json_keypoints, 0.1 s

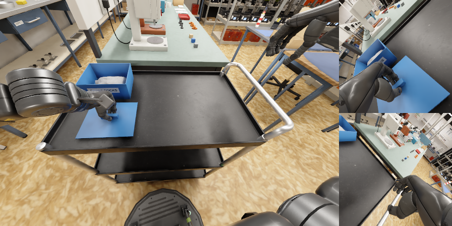R 426 -451 1083, 0 0 -100, 100 9 0, 40, tips 15 19 124, 21 75 125, 4 74 126, -13 75 122, -28 77 109. L 480 102 878, 0 0 -100, -94 34 0, 11, tips 16 -31 124, 21 -58 126, 4 -57 125, -13 -54 122, -27 -54 109. Base. Head -16 40. Camera 176 -24 1226, 59 -21 -78, -26 -96 5
{"right": {"points": [426.7, -451.8, 1202.8, 396.3, -454.1, 1082.9, 456.2, -448.8, 1082.7], "thumb": [15.2, 19.3, 124.4], "index": [21.0, 74.7, 125.2], "middle": [4.5, 74.2, 125.6], "ring": [-13.0, 74.8, 121.9], "little": [-27.7, 76.6, 109.2]}, "left": {"points": [480.3, 102.0, 997.9, 465.8, 107.3, 877.8, 495.2, 96.6, 877.9], "thumb": [15.6, -31.2, 124.5], "index": [21.3, -58.4, 125.8], "middle": [4.0, -56.7, 124.9], "ring": [-12.5, -53.7, 122.0], "little": [-27.2, -54.2, 109.4]}, "base": [0.0, 0.0, 0.000], "head": [-0.273, 0.697]}

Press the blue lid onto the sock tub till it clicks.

{"right": {"points": [426.6, -451.8, 1202.8, 396.3, -454.1, 1082.9, 456.0, -448.8, 1082.7], "thumb": [15.1, 18.9, 124.3], "index": [21.0, 74.5, 125.2], "little": [-27.6, 76.6, 109.1]}, "left": {"points": [480.5, 102.4, 1001.9, 471.3, 105.7, 881.9, 490.1, 98.8, 881.9], "thumb": [16.4, -48.0, 119.5], "index": [20.9, -49.3, 122.9], "middle": [4.3, -53.4, 123.5], "ring": [-12.0, -50.8, 121.0], "little": [-27.1, -53.4, 109.4]}}
